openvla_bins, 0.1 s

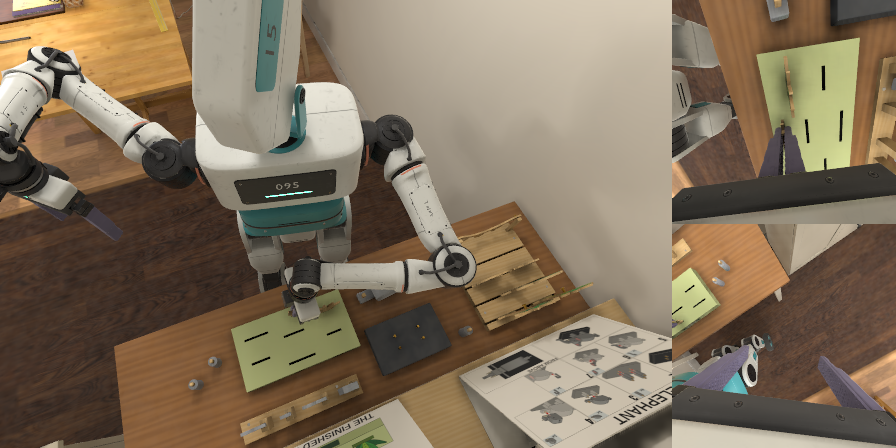R -539 -1 753, -3 44 90, -94 -31 13, 128. L -109 237 948, -19 49 85, 36 84 -41, 4. Base. Camera 1008, 3 -44 -90

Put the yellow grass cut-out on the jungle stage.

128 128 128 128 128 128 255 127 129 129 130 131 126 0 128 128 128
